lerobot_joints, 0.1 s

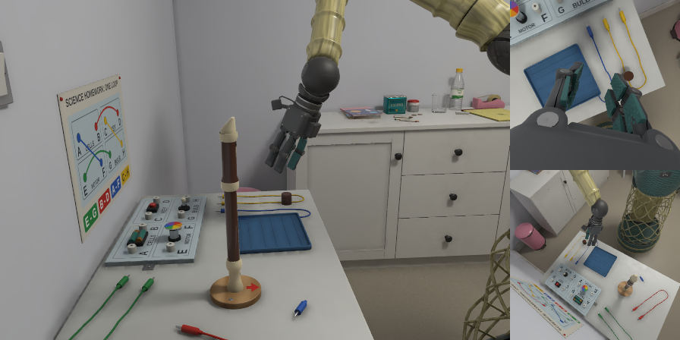R joints 140 44 18 125 75 53 132, 658 -375 156, 30 -27 -91, -84 -52 -13, 49. Torso joints 592. Camera 1090 575 465, -34 -89 -30, -93 36 -3
{"j1.pos": 139.6, "j2.pos": 44.4, "j3.pos": 18.3, "j4.pos": 125.0, "j5.pos": 74.6, "j6.pos": 53.3, "j7.pos": 132.2, "grip.pos": 43, "t1.pos": 591.6}

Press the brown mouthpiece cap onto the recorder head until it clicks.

{"j1.pos": 142.1, "j2.pos": 50.4, "j3.pos": 14.9, "j4.pos": 122.4, "j5.pos": 85.0, "j6.pos": 51.9, "j7.pos": 120.7, "grip.pos": 43, "t1.pos": 591.5}
